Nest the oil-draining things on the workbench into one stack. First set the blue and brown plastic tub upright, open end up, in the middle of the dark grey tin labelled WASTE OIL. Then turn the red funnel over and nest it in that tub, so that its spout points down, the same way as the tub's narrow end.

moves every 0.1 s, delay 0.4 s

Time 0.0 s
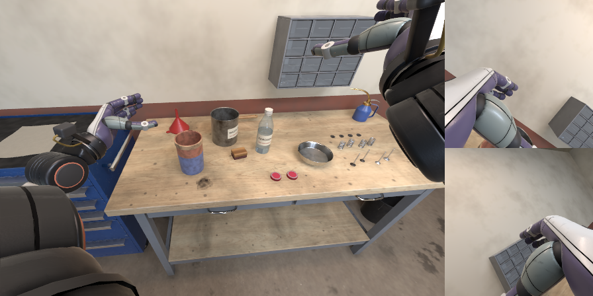C539 R549507332468511594584457533094t515490622i521603619m504605623r487605619l472601598e596567246 L449553357583504556553525419093t515510622i521397619m504395623r487394619l472398598e406594239

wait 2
Li501500500r500508502l500502501
Li502500500m501500500r500536501l501519507
Lm502500500r501559485l504543503
Li502500500r503562465l509561482
Lr505541461l509550468
Lr503518471l507528469
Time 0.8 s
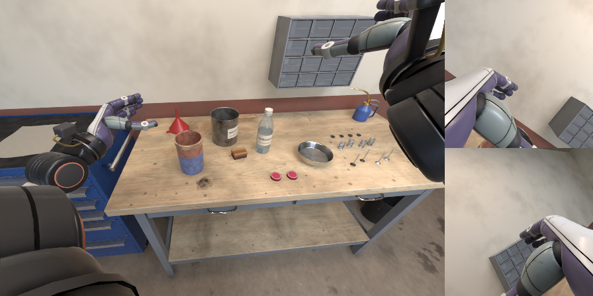C539 R549507332468511594584457533094t515490622i521603619m504605623r487605619l472601598e596567246 L449553357583504556553524419093t515510622i521397619m504395623r487396620l472399599e406594239

Lr501503488
Lr500501495l502502494
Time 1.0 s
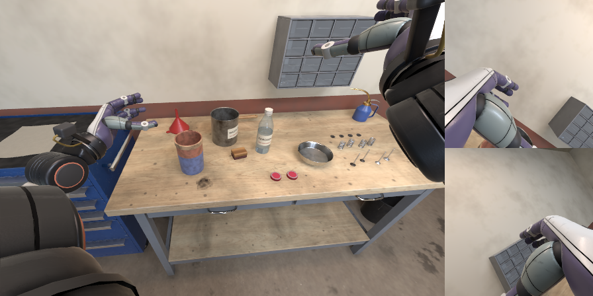C539 R549507332468511594584457533094t515490622i521603619m504605623r487605619l472601598e596567246 L449553357583504556553524419093t515510622i523397619m505395623r487427621l472416605e406594239

L501500500r500501498l501501498
L505501503499502503500r500501497
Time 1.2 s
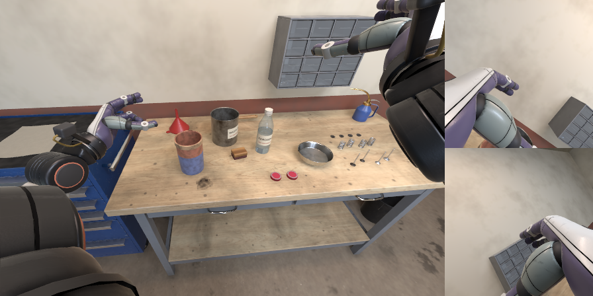C539 R549507332468511594584457533094t515490622i521603619m504605623r487605619l472601598e596567246 L449553357583504556553524419093t515510622i524397619m506395623r490464593l479459589e406594239

L513503508498504507500e496501516
L520505512497506510500e497504527
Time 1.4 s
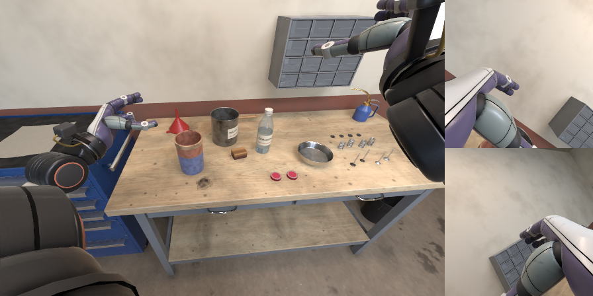C539 R549507332468511594584457533094t515490622i521603619m504605623r487605619l472601598e596567246 L449553357583504556553524419093t515510622i524397619m506395623r491468581l481467573e406594239

L527507515496508515500e494502536
L532508517495510520500e492498545
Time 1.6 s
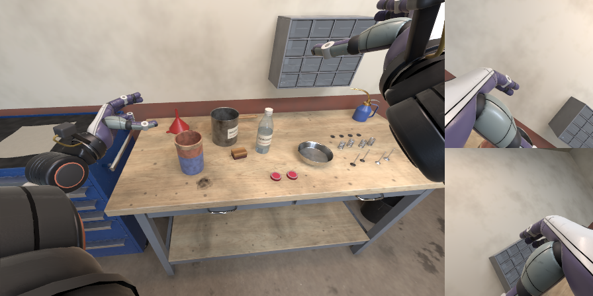C539 R549507332468511594584457533094t515490622i521603619m504605623r487605619l472601598e596567246 L449554357583504556553524419093t515510622i524397619m506395623r491468580l482467572e407594239

L533507518495511524500e492494552
L531506517495511528500e492489557
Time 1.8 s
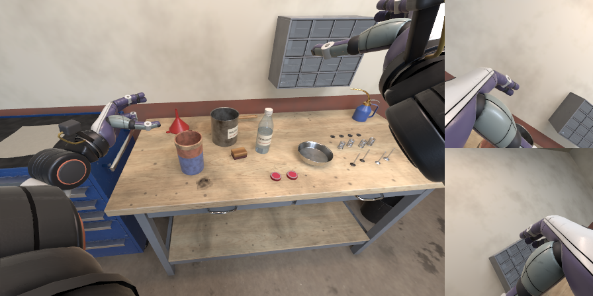C539 R549507333468511594584456533094t515490622i521603619m504605623r487605619l472601598e596567246 L452554359584509553549526417093t515510622i524397619m506395623r491468579l482468571e406594242

L527504515496510531500e493484559
L520502514498510533500e494479559
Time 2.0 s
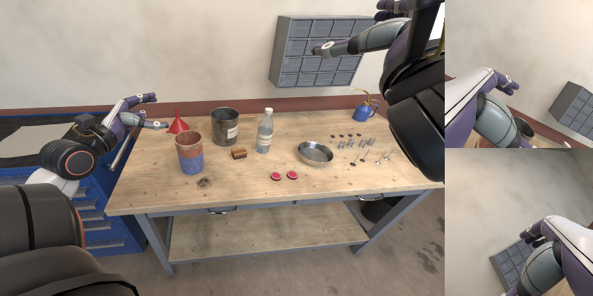C539 R549507332468511594584457533094t515490622i521603619m504605623r487605619l472601598e596567246 L457556362586520547541528413093t515510622i524397619m506395623r491468579l482468571e404595250

R500499499 L511498512498509534500e495473557
L503494511498506534500e497469552
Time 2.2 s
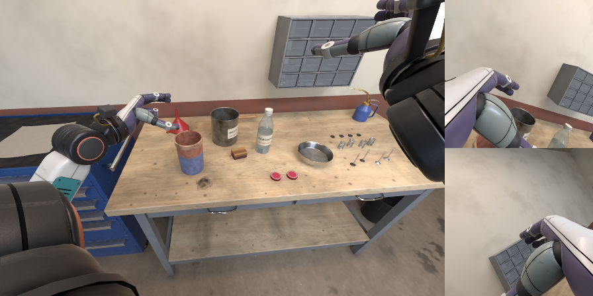C539 R549507332468511594584457533094t515490622i521603619m504605623r487605619l472601598e596567246 L465559366585536539528531409093t515510622i524397619m506395623r491468579l482468571e403594261

L496490509499504533500e498466546
L490488507500503530500e498466538
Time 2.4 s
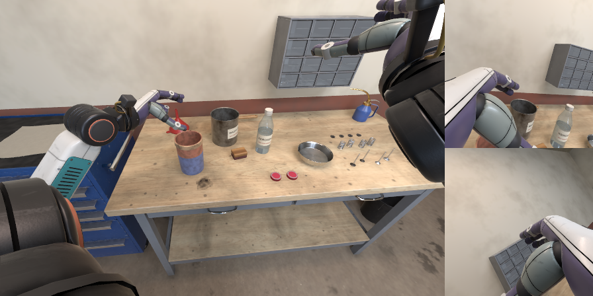C539 R549507332468511594584457533094t515490622i521603619m504605623r487605619l472601598e596567246 L471561369576557531513533407093t515510622i524397619m506395623r491468579l482468571e401591274

L487486504499501526500e498468531
L486485503499500522500e499472524
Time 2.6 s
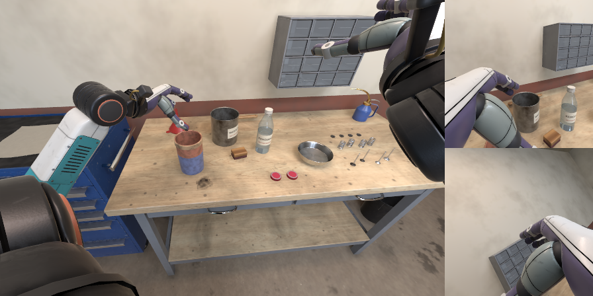C539 R549507332468511594584457533094t515490622i521603619m504605623r487605619l472601598e596567246 L473561372561575525498533406093t515510622i524397619m506395623r491468579l482468571e400585287

L488487502500499516500e500478517
L492491500500499510500e500486510
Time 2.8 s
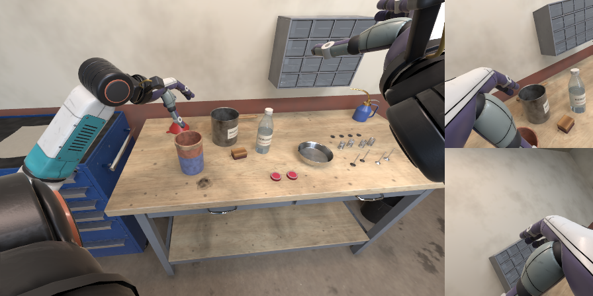C539 R549507332468511594584457533094t515490622i521603619m504605623r487605619l472601598e596567246 L472560374541588523487531406093t515510622i524397619m506395623r491468579l482468571e400578297

L496495499500500505500
hold
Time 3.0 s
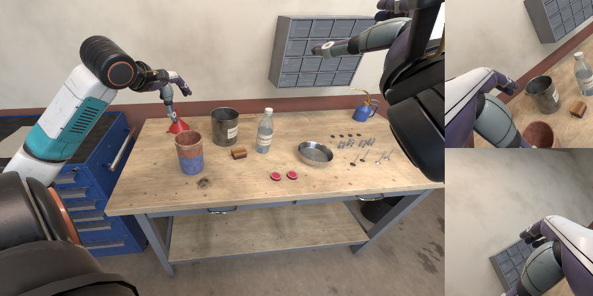C539 R549507332468511594584457533094t515490622i521603619m504605623r487605619l472601598e596567246 L468557375523595522480527406093t515510622i524397619m506395623r491468579l482468571e399571304

hold
L500500500
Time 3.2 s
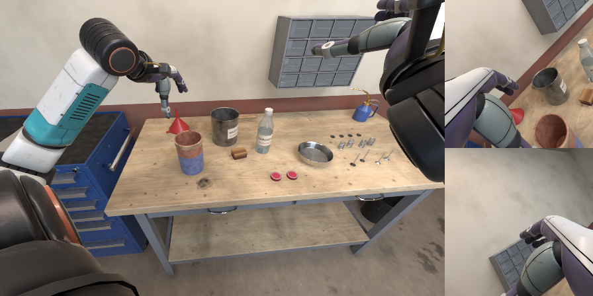C539 R549507332468511594584457533094t515490622i521603619m504605623r487605619l472601598e596567246 L465555375510597522477524406093t515510622i524397619m506395623r491468579l482468571e399566308

hold
R500502500e493511502 L500502500e502504501
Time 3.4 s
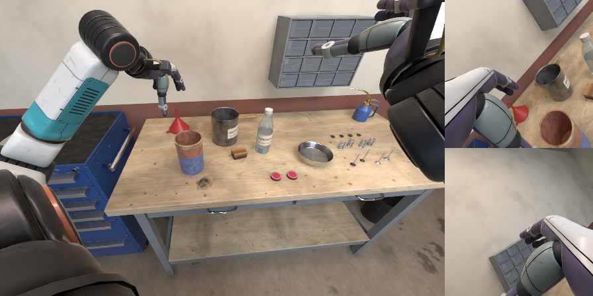C539 R549507332468511594584457533094t515490622i521603619m504605623r487605619l472601598e596567246 L464553375506597522476523406093t515510622i524397619m506395623r491468579l482468571e399564309

R499507500e477532507 L500507500e506513503
R499514500e464549510 L500514500e508523504
R500521500e460554509 L500521500e509530503
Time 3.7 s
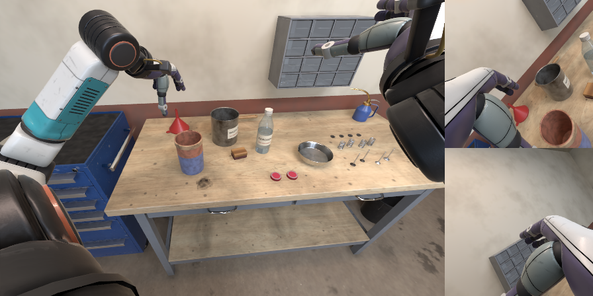C539 R549507332468511594584457533094t515490622i521603619m504605623r487605619l472601598e596567246 L464553375506597522476523406093t515510622i524397619m506395623r491468579l482468571e399564309

R500526500e459554506 L499526500e510534501
R500524500e464546505 L500524499e508532501
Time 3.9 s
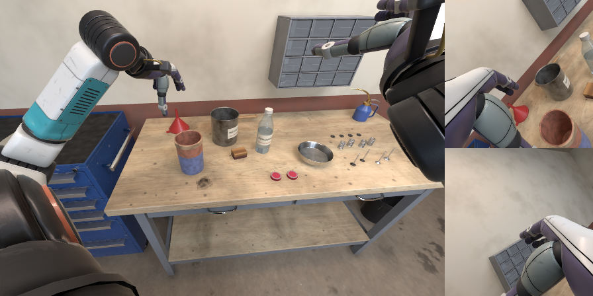C539 R549507332468511594584456533094t515490622i521603619m504605623r487605619l472601598e595568247 L464553375506597522476523406093t515510622i524397619m506395623r491468579l482468571e399564309

R500522500e471538505 L500522499e507527502
R500521500e474534505 L500521500e506526503
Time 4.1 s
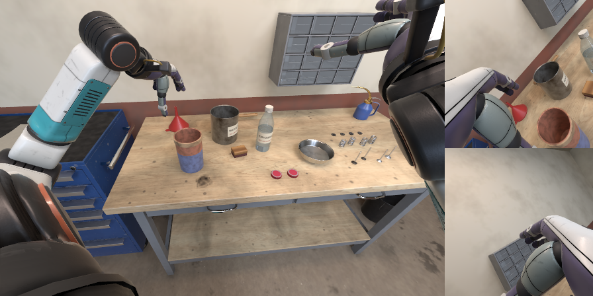C539 R549507332468511594584457533094t515490622i521603619m504605623r487605619l472602598e587575248 L464554375506597522476523406093t515510622i524397619m506395623r491468579l482468571e401565310

R500521499e474532505 L500520500e506525503
R500520499e474530506 L500519499e505524503
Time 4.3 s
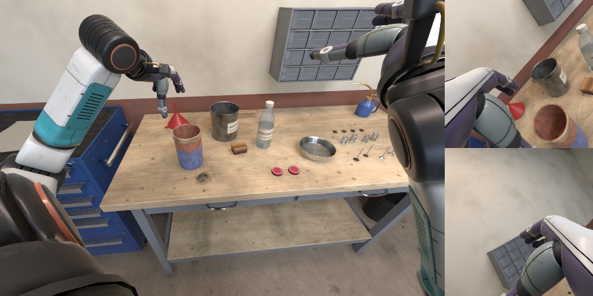C539 R549509332468511594584457533094t515490622i521603619m504605623r487605619l472602598e578582249 L463555375506597522476523406093t515510622i524397619m506395623r491468579l482468571e403568309

R500520500e472529506 L500520499e506525503
R500518500e470527507 L500519500e507525504
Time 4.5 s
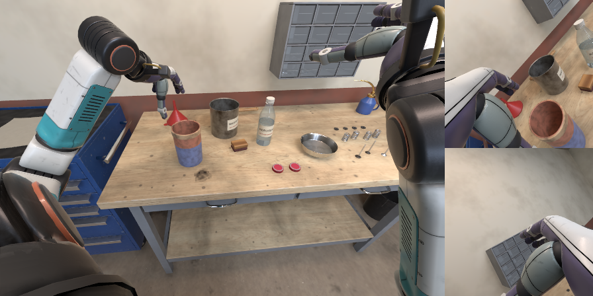C539 R549509332468511594584456533094t515490622i521603619m504605623r487605619l472602598e571586250 L463555375506597522476523406093t515510622i524397619m506395623r491468579l482468571e404570309

R499513499e470522511 L500514500e506521507
R499506499e470513509 L499506499e505513506
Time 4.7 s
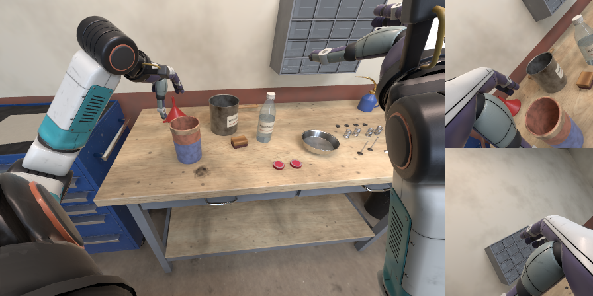C539 R548509331468511594584457533094t515490622i521603619m504605623r487605619l472602598e565589251 L463555374506597522476523406093t515510622i524397619m506395623r491468579l482468571e405571309

Re480504504 Le504504503
hold
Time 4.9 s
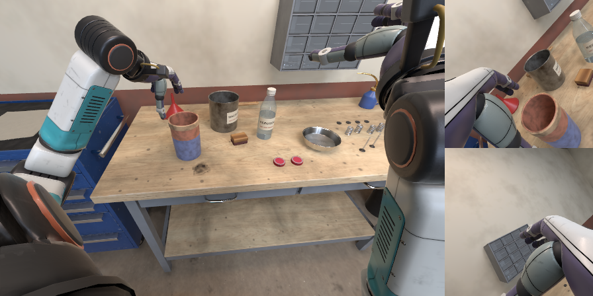C539 R548509331468511594584457533094t515490622i521603619m504605623r487605619l472602598e559591252 L462555374506597522476523406093t515510622i524397619m506395623r491468579l482468571e406572309

hold
hold
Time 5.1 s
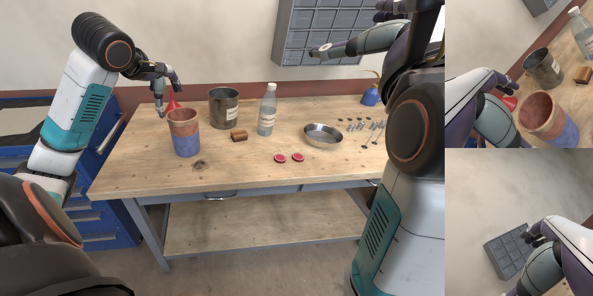C539 R548507330468511594584456533094t515490622i521603619m504605623r487605619l472602598e552591254 L462553373506597522476523406093t515510622i524397619m506395623r491468579l482468571e407573310

L500512502t500499500m500501500
L500523504t500496500i500503501m500504500
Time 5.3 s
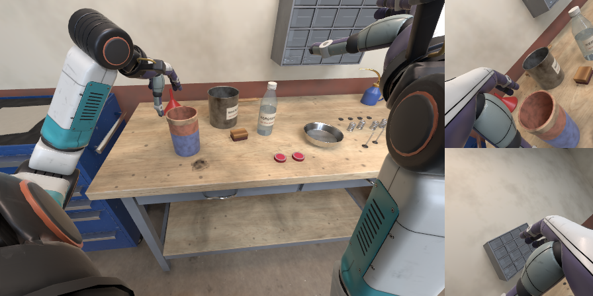C539 R547506330468511594584456533094t515490622i521603619m504605623r487605619l472602598e547592255 L462553373506597522476523406093t515510622i524397619m506395623r491468579l482468571e408574311

R500500499 L501529506t500492500i500506502m500507500
L501531507t500490500i500509503m500510500
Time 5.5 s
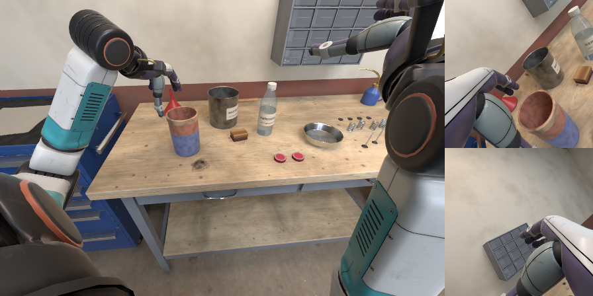C539 R548507330468511594584456533094t515490622i521603619m504605623r487605619l472602598e547592255 L462553373506597522476523406093t515510622i524397619m506395623r491468579l482468571e407574311

L501529506t500489500i500508502m500511500
L501524505t500489500i500509502m500512500
